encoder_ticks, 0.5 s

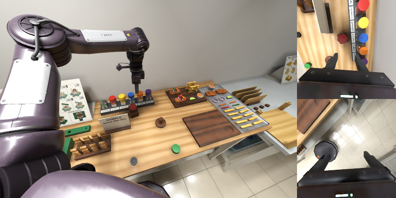R joints 7 130 -15 105 -72 37 103, 362 -507 269, 0 0 -100, 0 -100 0, 110. L joints 124 31 -129 78 -80 31 -116, 566 264 232, -2 4 -100, 91 42 0, 54. Torso joints 766. Base. Head 20 44. Camera 132 27 620, 67 25 -70, 34 -94 0
2123,3531,1880,3242,1229,2468,3223,110,3464,2398,581,2930,1137,2402,723,54,766,0,0,2048,2277,2553

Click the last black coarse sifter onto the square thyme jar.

2121,3531,1881,3241,1229,2468,3222,110,3489,2534,604,3328,1193,2325,1514,54,765,0,0,2048,2277,2553
